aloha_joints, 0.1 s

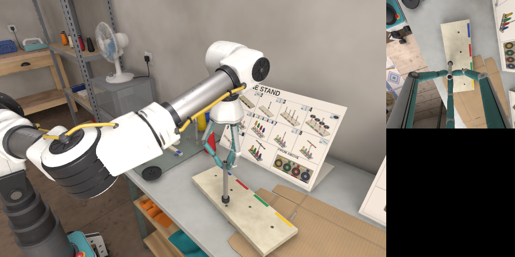R joints 127 79 -106 72 -90 106 -139, 488 -594 191, 0 0 -100, 66 -75 0, 12, tips 0 -15 198, 10 5 198, -10 5 198. Torso joints 277. Base. Camera 73 -961 630, 55 67 -50, 75 -66 -6
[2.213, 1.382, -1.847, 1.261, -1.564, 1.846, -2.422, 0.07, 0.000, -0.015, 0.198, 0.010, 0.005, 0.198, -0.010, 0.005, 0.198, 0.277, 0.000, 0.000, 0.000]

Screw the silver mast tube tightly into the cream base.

[2.203, 1.380, -1.849, 1.257, -1.563, 1.834, -2.424, 0.00, 0.000, -0.006, 0.195, 0.001, -0.002, 0.194, -0.001, -0.003, 0.194, 0.278, 0.000, 0.000, 0.000]
